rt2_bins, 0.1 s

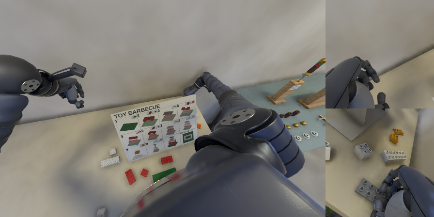R 450 -548 2, 0 0 -100, 31 95 0, 7, tips 18 31 106, 18 63 107, 6 44 69, -10 40 61, -21 40 55. L 522 40 338, 0 0 -100, -97 26 0, 12, tips 18 -28 106, 17 -66 108, 6 -44 74, -10 -40 66, -22 -39 59. Base. Head -37 53. Camera 109 -44 663, 48 -36 -80, -60 -80 0

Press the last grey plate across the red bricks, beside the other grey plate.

0 128 128 132 128 128 128 255 128 128 128 128 128 128 128 128 127 128 128 128 128 128 128 128 128 128 128 128 128 223 128 128 128 128 128 128 128 128 128 128 128 128 128 128 128 128 128 128 128 128
